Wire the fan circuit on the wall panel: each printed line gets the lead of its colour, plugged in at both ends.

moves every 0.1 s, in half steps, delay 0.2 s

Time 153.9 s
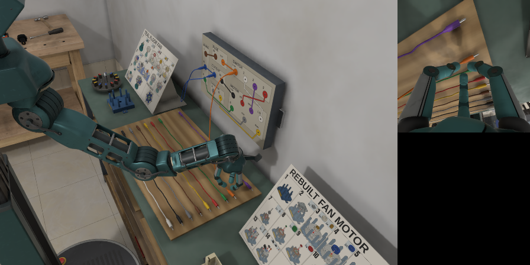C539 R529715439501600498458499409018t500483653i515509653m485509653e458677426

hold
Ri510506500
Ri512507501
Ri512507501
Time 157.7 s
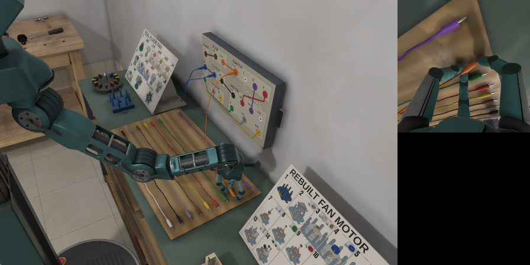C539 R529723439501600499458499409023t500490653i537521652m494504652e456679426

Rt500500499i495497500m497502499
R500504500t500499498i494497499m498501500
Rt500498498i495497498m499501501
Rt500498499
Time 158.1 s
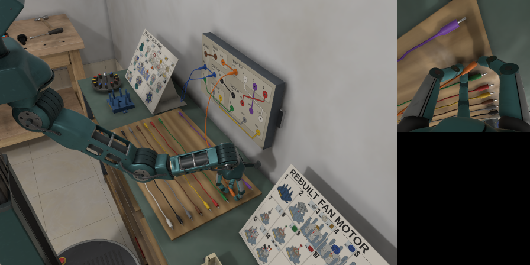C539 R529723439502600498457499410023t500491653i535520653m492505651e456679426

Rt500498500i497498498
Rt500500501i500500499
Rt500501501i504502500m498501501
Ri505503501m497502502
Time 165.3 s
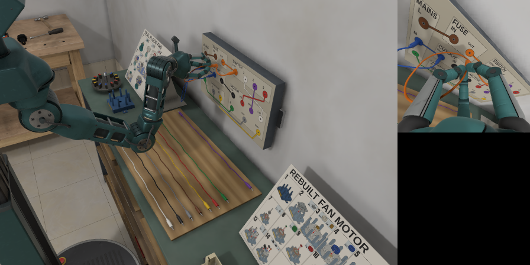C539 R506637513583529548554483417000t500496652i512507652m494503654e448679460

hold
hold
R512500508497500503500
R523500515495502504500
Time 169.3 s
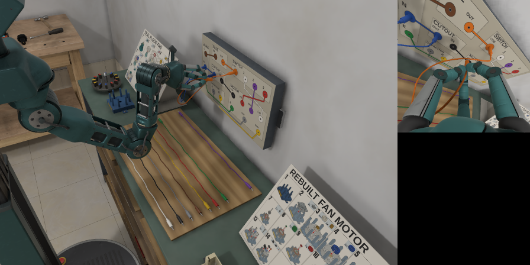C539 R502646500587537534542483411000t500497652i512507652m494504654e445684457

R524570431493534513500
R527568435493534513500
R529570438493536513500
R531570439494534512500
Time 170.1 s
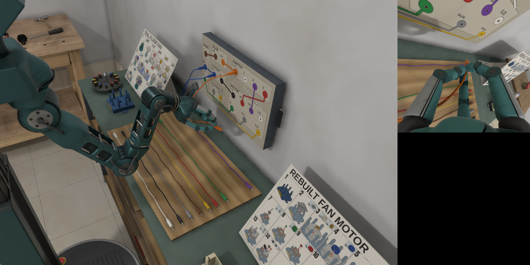C539 R512676471583555487498479402000t500497652i512507652m494503654e434697448

R536572443494534512500
R534572444494534512500
R534574444494534512500
R536576445493532513500
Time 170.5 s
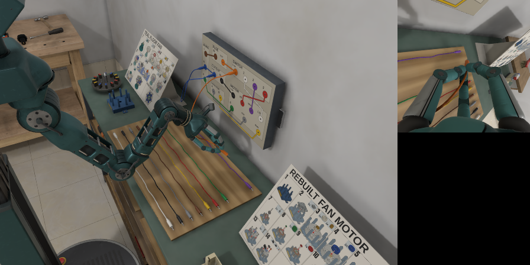C539 R519692457571561465476474407000t500497652i512507652m494503654e431699445

R535576448494532512500
R534574450493532511500
R528570459495526509500
R522562467496520508500
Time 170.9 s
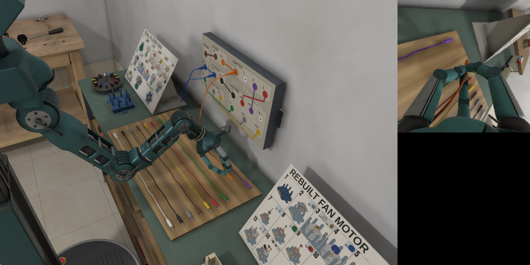C539 R526708445554565446457467416000t500497652i512507652m494503654e433699443

R514550479498512504500
R507536489
R502520496500502500500
hold
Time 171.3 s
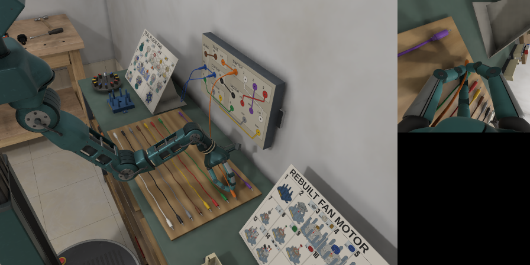C539 R530720439544566438448462423000t500497652i512507652m494503654e436697442

hold
hold
hold
R492502509t500510494i487493493m516491489
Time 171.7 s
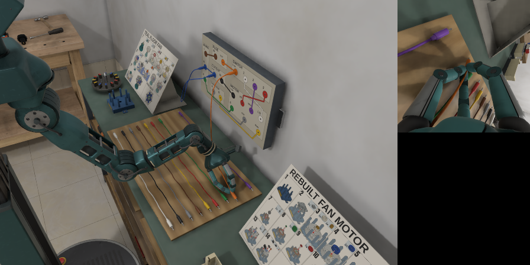C539 R530721438543565438448462424000t500497652i512507652m494503654e435697442

R485498520t500503497i492496496m509495493
R483496524t500490500i500500499m496502497
R484496521t500483501i506503501m488507499
R490496513t500483501i507504501m488507499
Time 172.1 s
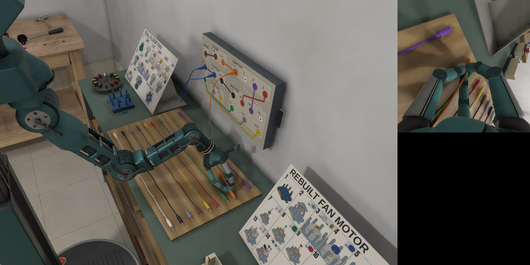C539 R528721441543565438448462424001t500496652i512507652m494504653e435698443

Rm489506500
Rt500497500m495503500
Ri501500500m499501501
hold
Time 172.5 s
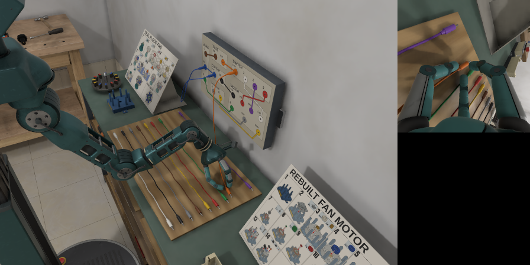C539 R526720443543566438448462424026t500479652i518511652m482511652e434698444

hold
hold
hold
hold
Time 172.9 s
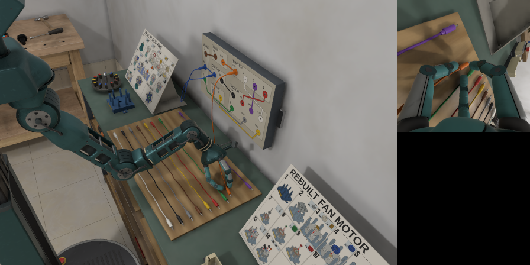C539 R526720443543566438448462424027t500479653i519511653m481511653e434698444

R500492500
R500486500
R500486500505500503500
R500492497511500507500
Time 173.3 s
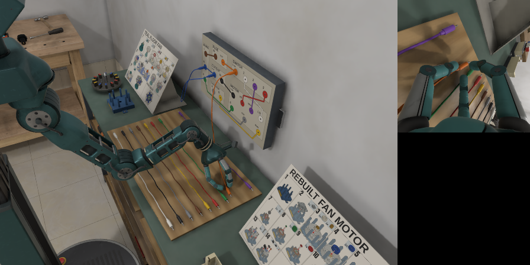C539 R526719443543566438448462423026t500479653i519511653m481511653e434698444

R503492495514500511500
R505490493520500515500
R507490492525500518500
R507490492528500521500
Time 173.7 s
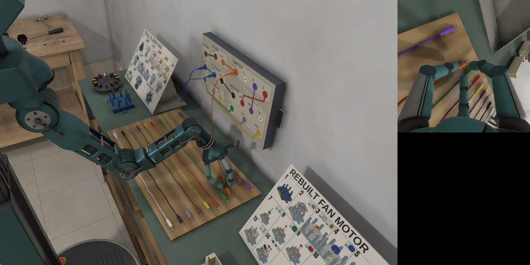C539 R527717443539573444450466420026t500479653i519511653m481511653e437696443

R507490492529500523500
R508488491532500523500
R507488489532500523500
R507488489530500522500
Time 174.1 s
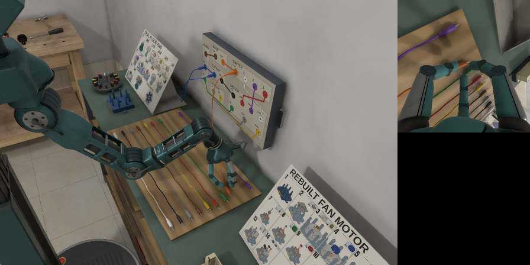C539 R527716441527588461455476414026t500479653i519511653m481511653e444691439

R507490492530500522500
R507490492528500521500
R504490492526500520500
R505492493524500517500
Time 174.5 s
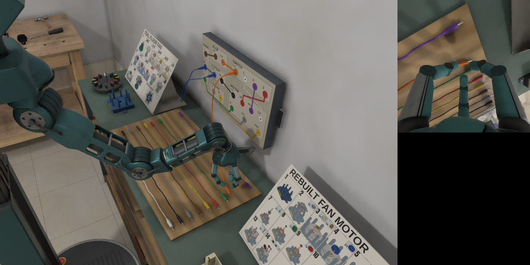C539 R528714440513598482457489410026t500479653i519511653m481511653e453684432

R503494495517500512500
R502496496512500508500
hold
hold
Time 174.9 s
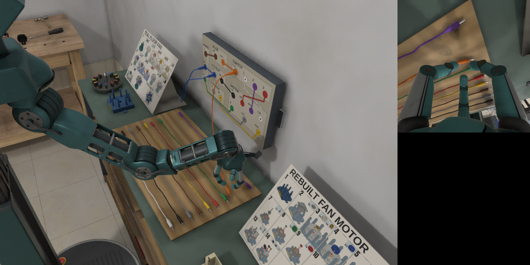C539 R529712439502600497458498409026t500479653i519511653m481511653e458678427

hold
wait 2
R500488500500506500500
R500478503498512501500
R498482507498520501500
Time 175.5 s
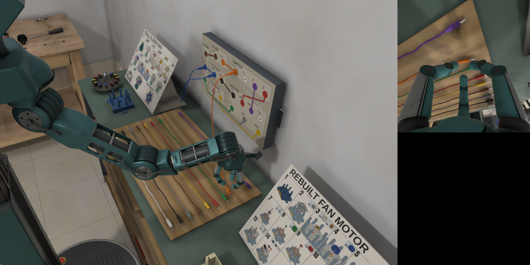C539 R529712439501600498458499409026t500479653i519511653m481511653e459677426

R496496508498526501500
R495510509500528500500
R496520511500528500500
R496524508500522500500
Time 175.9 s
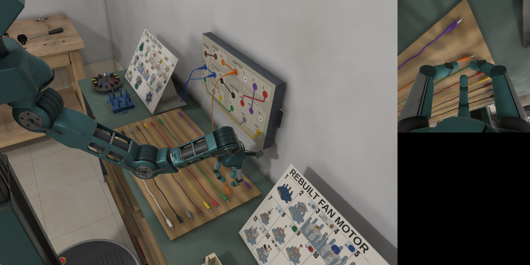C539 R529709440500600498446498416026t500479653i519511653m481511653e458677427

R498524504499514498500
R500516503500508497500
hold
R500500500500500500500
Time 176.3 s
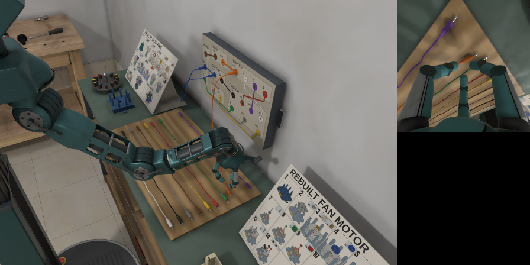C539 R528714442500600498434498425026t500479653i519511653m481511653e455681429

hold
Rt500505500i511506500m505497500
hold
Ri511507500
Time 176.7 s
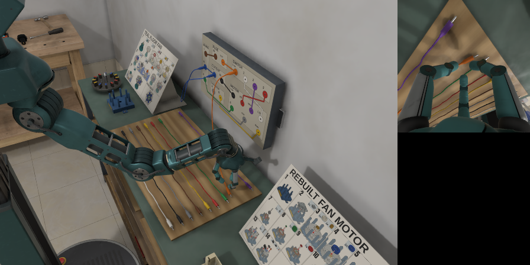C539 R528715442501600498433499426026t500479653i519511653m481511653e455682429

Ri510506500
Ri507504500
hold
hold
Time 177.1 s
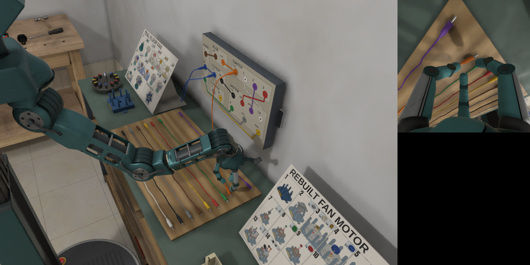C539 R528715442500600498433499426029t500484652i531518653m486508653e455682429

hold
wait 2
R498510501
R498522501
R498526501
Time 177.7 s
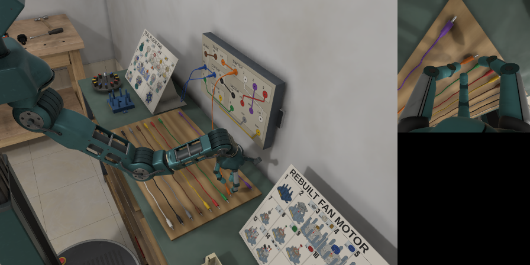C539 R528715442501600498433499426032t500484652i535520653m486508653e455682429

R500524500
R500522500
R499522498
R500518500
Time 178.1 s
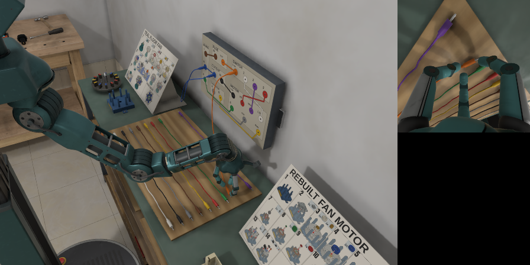C539 R528720442500600498433499426032t500484652i535520653m486508653e453683429

R500512500
R500506500
Ri498499500
Ri497499500
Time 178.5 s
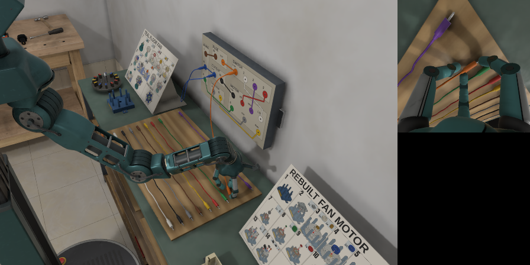C539 R528723442501600498433499426033t500484652i536521653m486508653e452684429

Ri497498500
Ri496498500m500500499
hold
Ri496498499
hold
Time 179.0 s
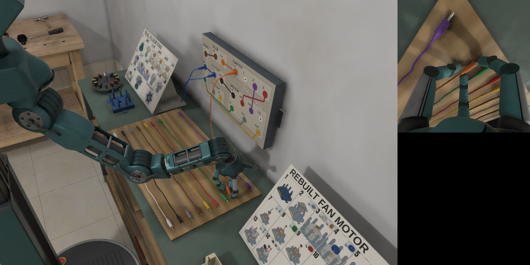C539 R528723442501600497433499426032t500484652i535520653m486508652e452684429

R500502503t500507500i498499499m505497501
Rt500512500i501500500
Rt500512501i503501501
Rt500514498i504502501m504497499
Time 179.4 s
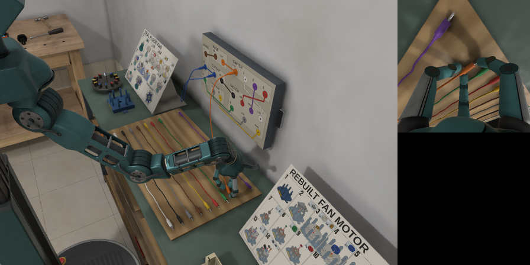C539 R528723442501600498433499426027t500487653i533519652m488507653e452684429

Rt500509497i504502501m506497498
Rt500501496i501501500m502499499
Rt500494498i499500500
Rt500493500
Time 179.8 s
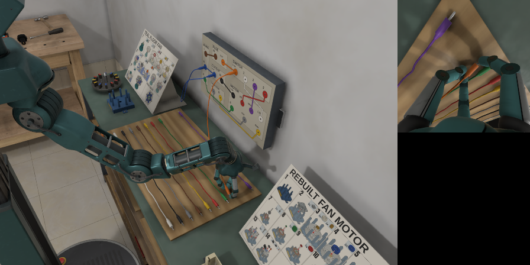C539 R528723442501600498433499426020t500498653i537521653m491505653e452684429

Rt500495501m501500500
Ri498499499m501500499
Ri497498499
Ri496497499
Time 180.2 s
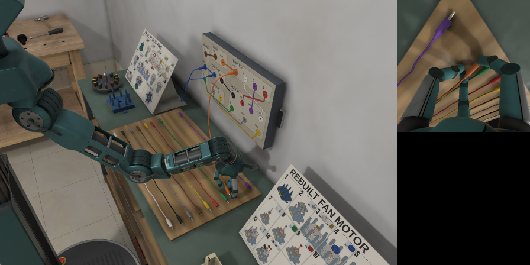C539 R528723442500600498433499426025t500491652i536521653m491505653e452684429

Rt500499500
Rt500498501m500500501
Rt500497502i498499501
Ri500500501
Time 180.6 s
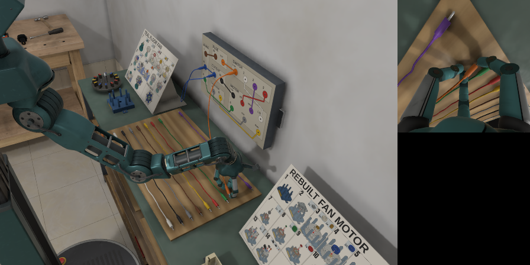C539 R528723442500600498433499426022t500491652i534519652m491505652e452684429

R500502500t500497502i502501502
Rt500497501i504502501m499501500
Rt500497501i505503500
Rt500497500i502501499
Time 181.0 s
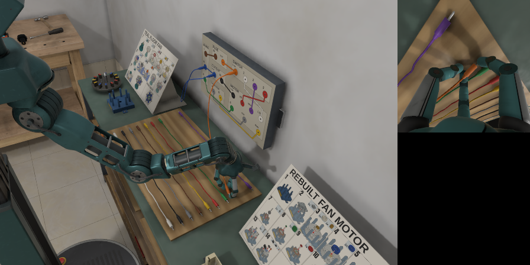C539 R528723442501600498433499426024t500490653i534520653m491505653e452684429

R501502502489500496500i500500499m501500500
R500500503475500492500t500498500i498499499
R500500503475500492500t500500501
Rt500502501
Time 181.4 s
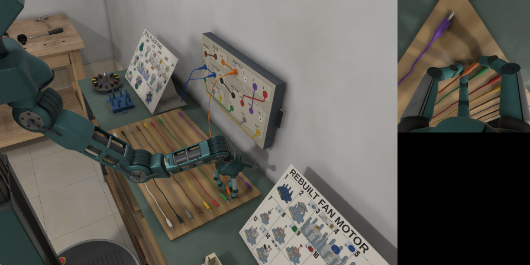C539 R528723442502600493433496426027t500488652i537521653m491505653e452685430

Rt500504500
hold
Rt500504499
Rt500502498
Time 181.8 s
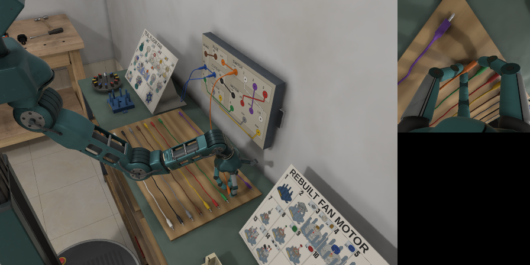C539 R528723442505599484432492427024t500490653i536521652m491505653e451686433

Rt500502500i499499500m502499500
R498500501489500496500t500503500i496498500m505497500
R500498503474500490500
R501498504464500488500i496498500
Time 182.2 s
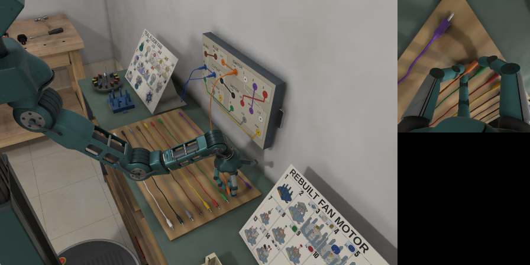C539 R528723442505599484432491427022t500493652i535520652m492505653e451686433

R501498504463500486500i496498500
R500500503464500488500
R498500501464500488500i496498500
R500498500463500486500i496498500
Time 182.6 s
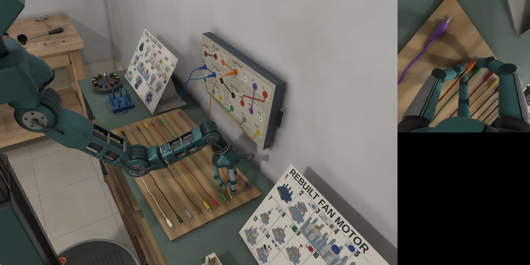C539 R528722442513591460431479430016t500494653i531518652m494504654e448688439

R498500501463500486500i496498500
R500500503464500488500i496498500
R500500503464500488500i496498500
R500500500475500492500i496498500
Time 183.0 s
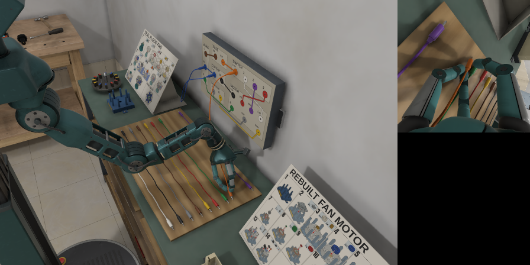C539 R528722441520576438429468438012t500494653i526515652m494504654e444690445

Ri496498500
R500500500i496498500
R500500500500500500500i496498500
Ri496498500
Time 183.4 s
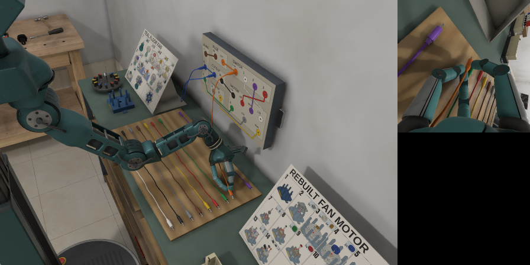C539 R528722441523565428427462443009t500494653i522513652m494503654e442691449

Ri496498500
Ri496498500
Ri496498500
Rt500504498i497498498m507496496
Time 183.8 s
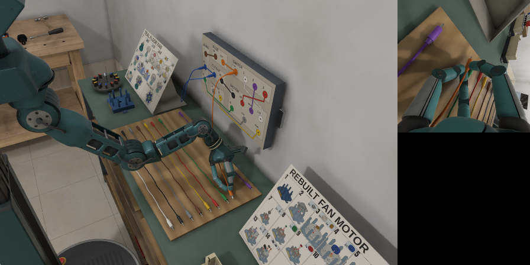C539 R528722441523565428427462443006t500494653i518510652m494504654e442691449

Rt500508496i492495496m512493493
R497494500t500511493i487493492m516491489
R496484498t500512493m516490489
R492474496i488493494
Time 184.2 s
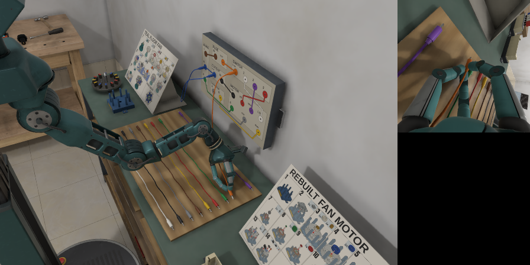C539 R528721441523565428427462443004t500495653i516509652m495503654e442691449

R491468495
R493476495t500511494
hold
hold
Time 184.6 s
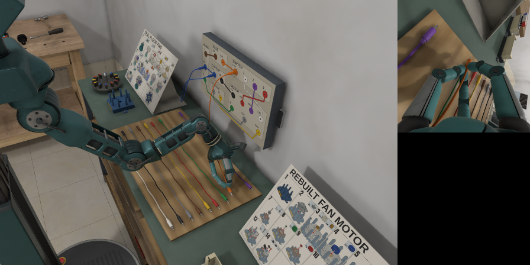C539 R526716440523566428427462443003t500495652i515509651m494503654e442691449

R500500500
hold
hold
R490484500500498500500
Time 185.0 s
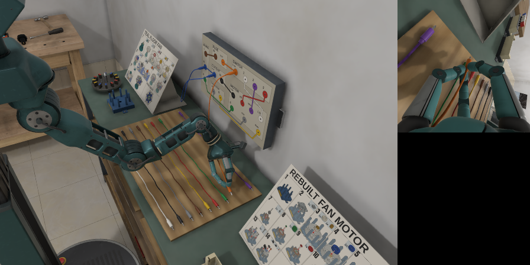C539 R526716440523565428427462443002t500495652i515509652m495503653e442691449

R480468504500494497500
R469452512503486495500
R464442522507478492500
R461436531507470489500
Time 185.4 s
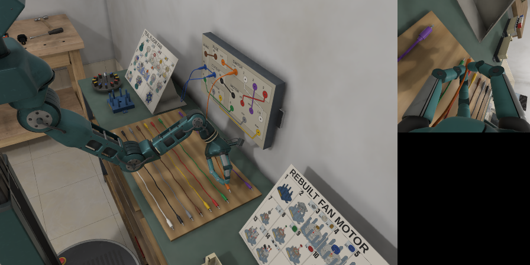C539 R524711441526565429429463440002t500495652i515509652m495503653e440692449

R459434538507466489500
R460434543507466489500
R461434544508466488500
R464436547508464488500
